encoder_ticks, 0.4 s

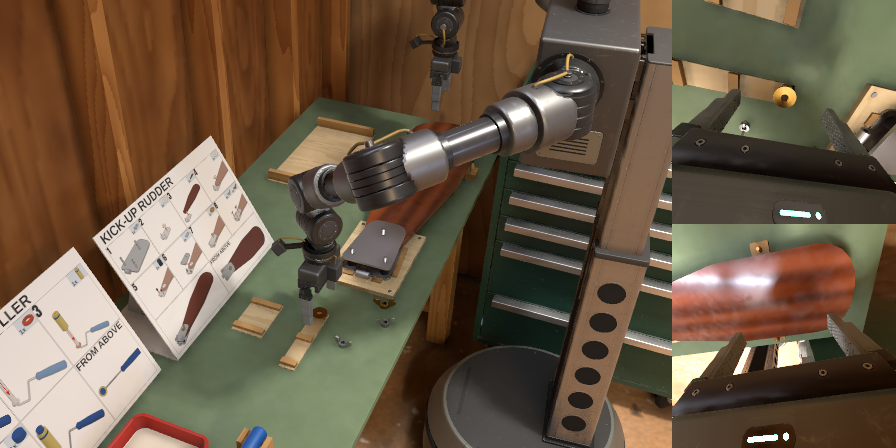R joints 101 48 -110 137 -77 -3 -2, 378 -297 203, 0 0 -100, -2 -100 0, 110. L joints 86 50 -122 95 -56 -5 -52, 479 408 49, 0 0 -100, -10 -100 0, 110. Torso joints 834. Base. Camera 90 1534 1124, 24 -77 -59, -95 -30 0
3201,2595,800,3605,1175,2014,2030,110,3031,2615,664,3126,1411,1991,1461,110,834,0,0,2048

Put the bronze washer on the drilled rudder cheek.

3201,2595,800,3605,1175,2013,2030,110,2995,2600,664,3092,1439,1985,1446,55,834,0,0,2048
